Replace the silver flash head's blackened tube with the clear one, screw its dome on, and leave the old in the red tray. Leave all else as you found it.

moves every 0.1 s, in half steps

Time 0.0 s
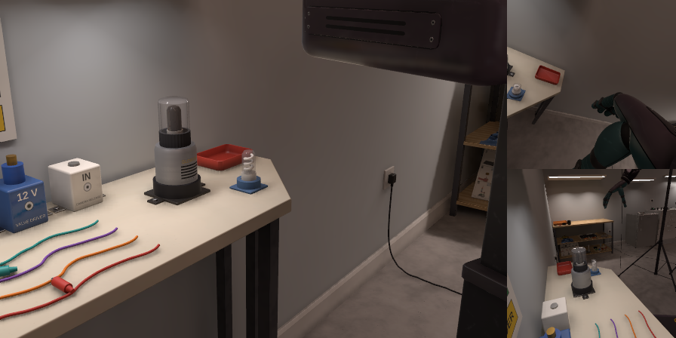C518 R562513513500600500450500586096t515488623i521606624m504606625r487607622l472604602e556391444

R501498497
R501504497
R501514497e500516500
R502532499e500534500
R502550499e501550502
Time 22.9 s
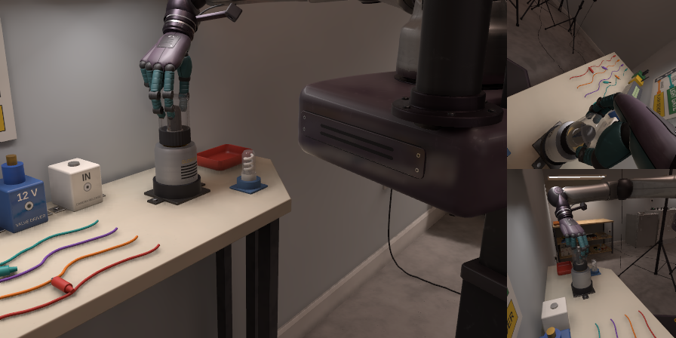C518 R463553502499600500466500406047t517516624i525578625m507579625r490543556l478542551e548494495

R503490501499448498500t501542486i497477495
hold
hold
hold
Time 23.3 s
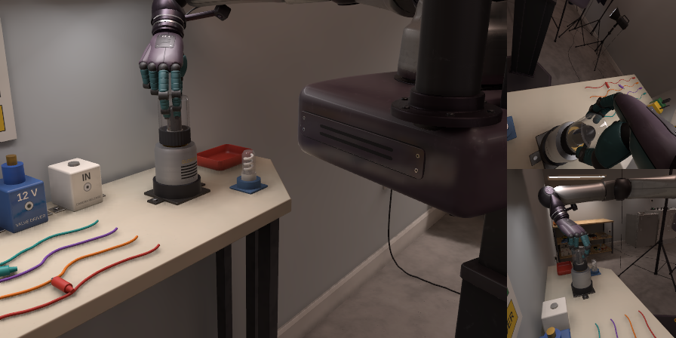C518 R463553502500600500498500400047t517516624i525577625m507579625r490543556l478542551e540494494

R503498498500500500500
hold
hold
R502498499
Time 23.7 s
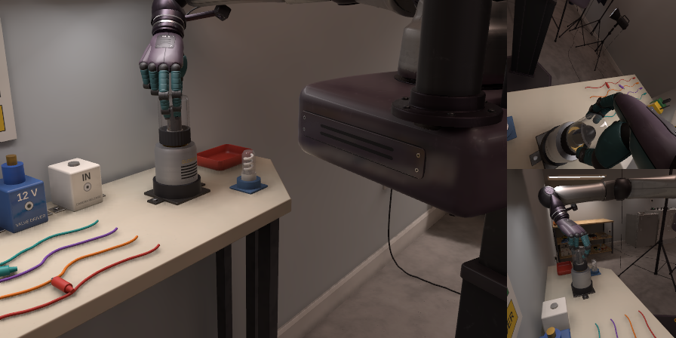C518 R463553502500600500498500400047t516515624i525577625m507579625r490543556l478542551e540494494

hold
hold
hold
hold
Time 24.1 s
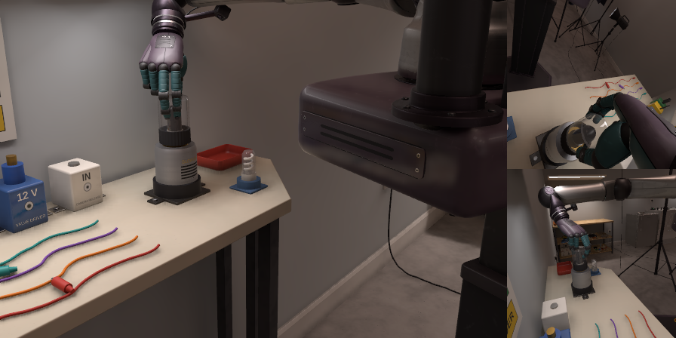C518 R463553502500600500498500400047t516515624i525577625m507579625r490543556l478542551e540494494

hold
R502496499500502500500t500523495i498488498m500488497
R503492501t501500500i500499500m500499500
R501492502500504500500t500498500i500502500m500502500
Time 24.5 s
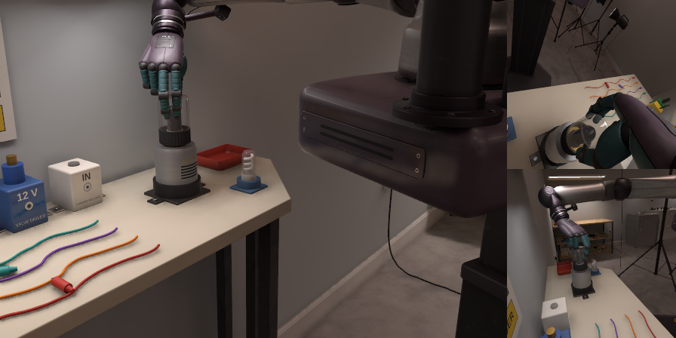C518 R463553502500600499497499400049t516514624i525578625m507579626r490543556l478542551e540494494

Rt500496500i500504500m500504500
R503496501t500489499i499510499m500510499r500499502l500499501
R502500499500504500500t499491499i499510499m500510499r500497503l501497503
R503500498500512500500t499496500i499506500m499505500r500498506l501498505
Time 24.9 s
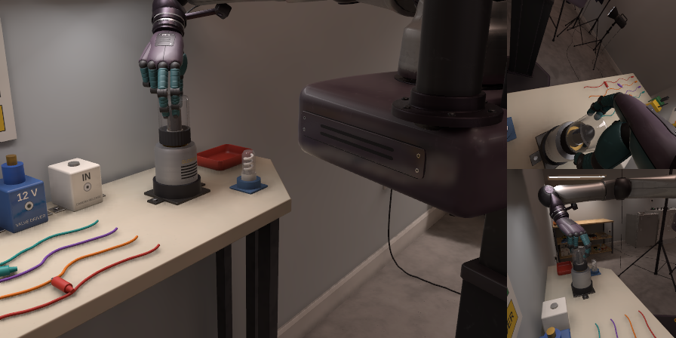C518 R463552503500600500496500400067t516505624i524587625m507589625r490542557l478540552e540494494

R503500498500528500500t499501500i499499500m499498500r500499504
R504500499501562502500r500500503
R502500499501598502500t500502500m500497500r500500502l500501503e607496513
R504500499501622502500r500500502
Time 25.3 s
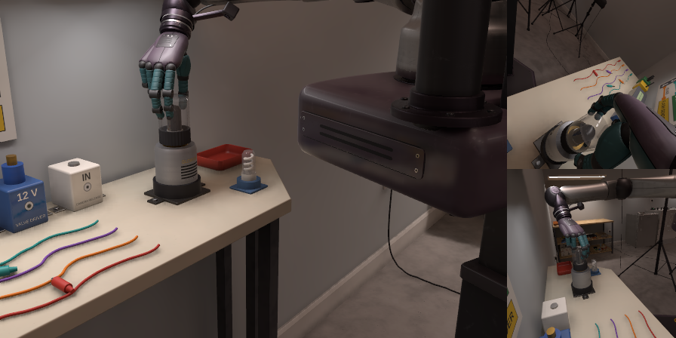C518 R463553503500600500473500404066t515506624i524587625m506587625r490541562l479539556e550493496

R503498498501632502500r500500502l500500503
R503498498499634503500r500500502e617438488
R501498497499632503500r500500502
R501498497499622503500r500500502
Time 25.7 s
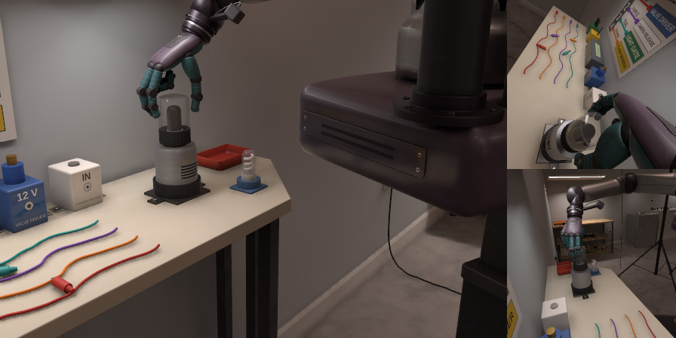C518 R463553503501600501413501450064t515507624i524586625m506586625r490540564l478539559e570483494

R499500496499610503500
R501500494499596503500e454336442
R502500496502576503500
R502498496501560502500
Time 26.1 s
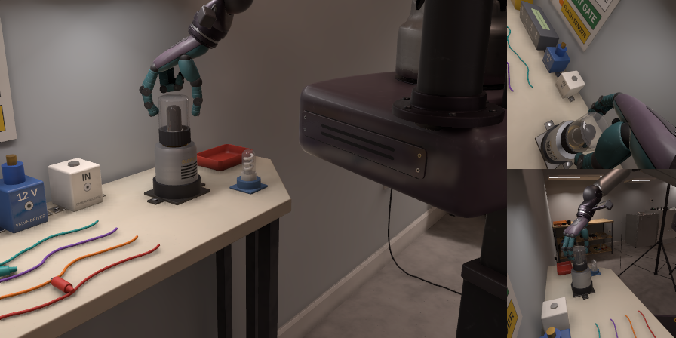C518 R463554502501600500402501518064t515507624i524586625m506586625r490540566l479539559e565457486

R502498499501550502500
R502498499500548500500
R502498499500548500500
R502496499500548500500
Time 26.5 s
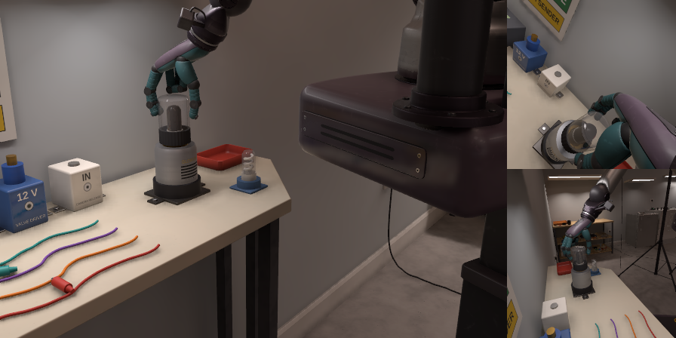C518 R464554502501600499411501546064t515507624i524586625m506586625r490540566l479539559e546438470

R502494499501546502500
R503492501503544501500
R504492502503544501500
R502494503502544499500
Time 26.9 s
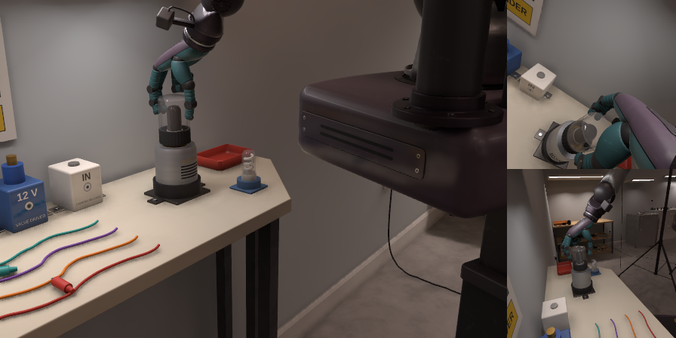C518 R463553502500600499426500568064t515507624i524586625m506586625r490540566l479539559e523430450

R504496502502544499500
R504500502502558499500
R503500501502578499500e404528391
R502498499502596499500
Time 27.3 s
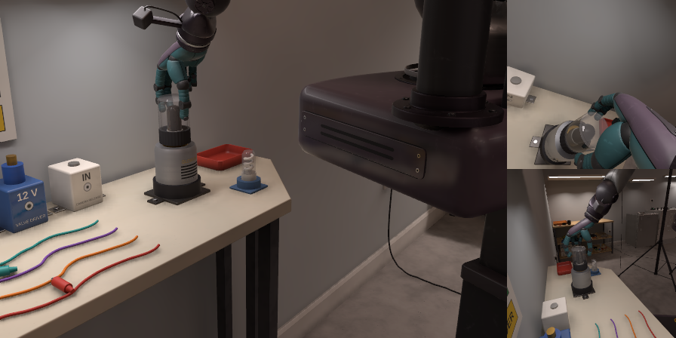C518 R463553502500600499453500588064t515507624i524586625m506586625r490540566l479539559e508432434

R503496501502612499500
R503498501502624499500
R503500501501632497500
R503500498501634497500
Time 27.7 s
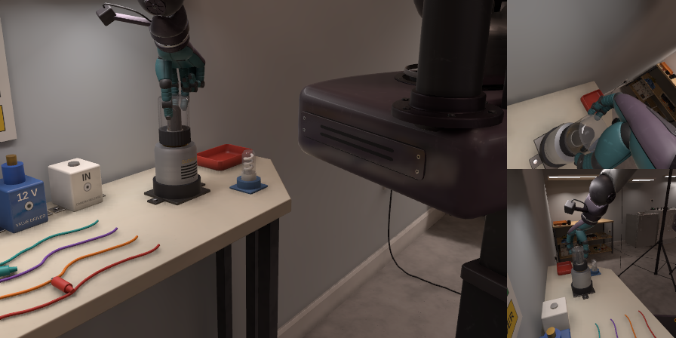C518 R463553503499600500521500598064t515507624i524586625m506586625r490540566l479539559e495440421

R505500497499634498500
R504502495499634498500
R505502497499632498500
R503504498497632499500
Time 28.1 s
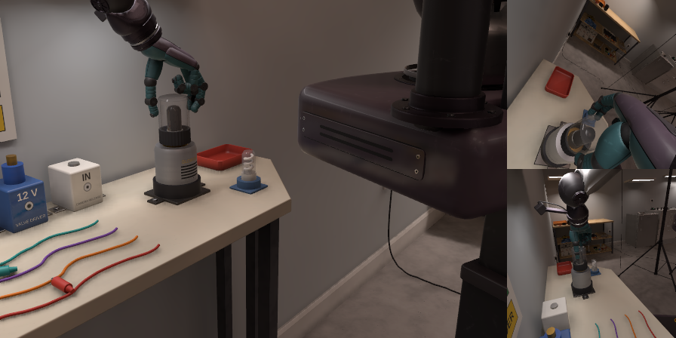C518 R463553503499600501579500561064t515507624i524586625m506586625r490540566l479539559e486453425

R506502498497634499500
R506502498497624499500
R506500498496584498500
R506500498494542499500
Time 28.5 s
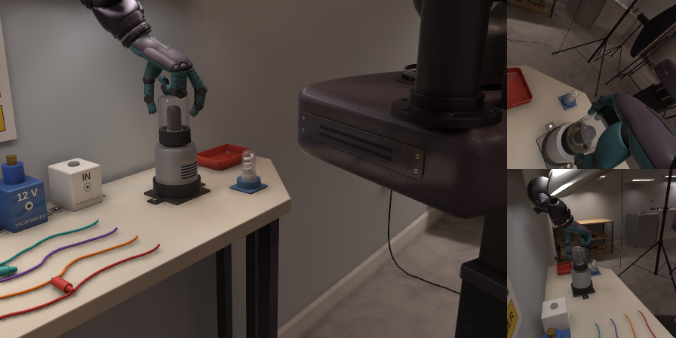C518 R463553503500600502599500484064t515507624i524586625m506586625r490540566l479539559e484466438

hold
hold
hold
hold
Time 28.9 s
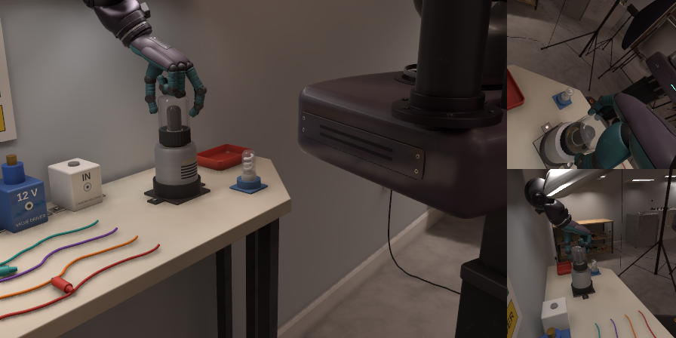C518 R463553502500600500598500479064t515507624i524586625m506586625r490540566l479539559e484467441

hold
R504500499
hold
hold
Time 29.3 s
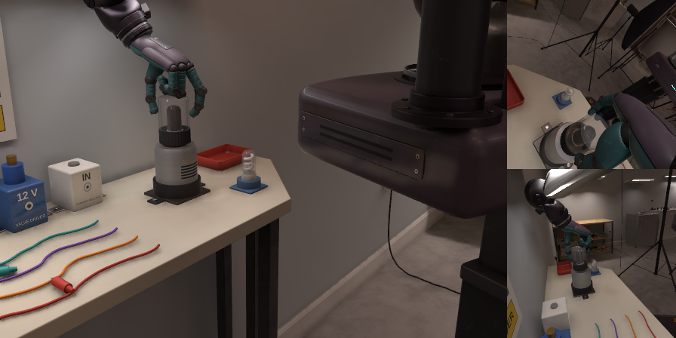C518 R463553502500600499598500479064t515507624i524586625m506586625r490540566l479539559e484467441

hold
Rt500506500i500494500m500495500
R503498501501498502500
Rt500506500i500494500m500495500
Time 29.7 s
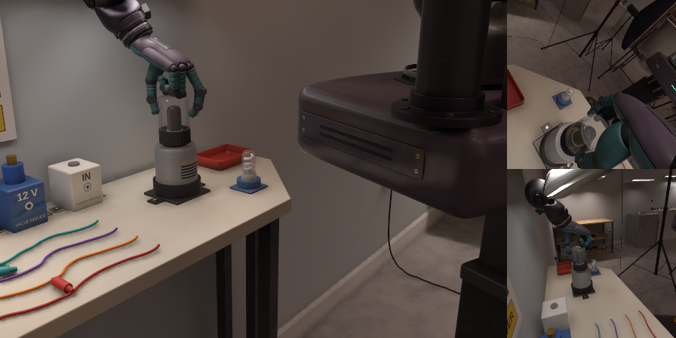C518 R463553502500600499598500479057t515511624i524582625m506583625r490540566l479539559e484467441

Rt500500501i500495500m500495500
R504498499500498500500t500499500i500495500m500495500
Rm500495500
Rt500509499i500498500m500497499
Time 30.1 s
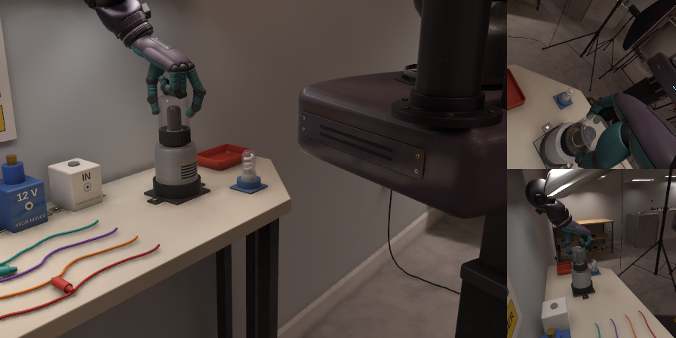C518 R464553503500600500598500480053t515510624i524577625m506578625r490540566l479539559e484466440

R502498499500492500500t502526496i499491499m500491497r500500498l500500498
R502498499500454500500t503541490i499483497m500484495r500500497
R502498499500410500500t504543488i498480496m500481494l501500497
R503498498500378500500t504543486i498478495m500478493r500500497
